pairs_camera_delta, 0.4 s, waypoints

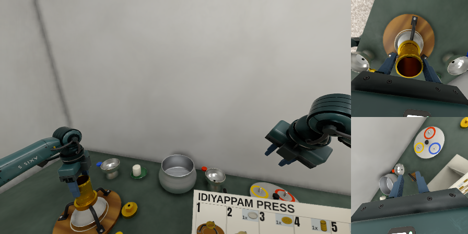R 306 122 408, 10 60 79, 62 59 -52, 32. L -361 262 515, -1 94 34, -17 -33 93, 67. Base. Camera 584, 0 -94 -33

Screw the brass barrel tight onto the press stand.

L: position x=+0 y=-1 z=+0 grip=-44 | base forward=+0 left=+0 turn_left=+0.0
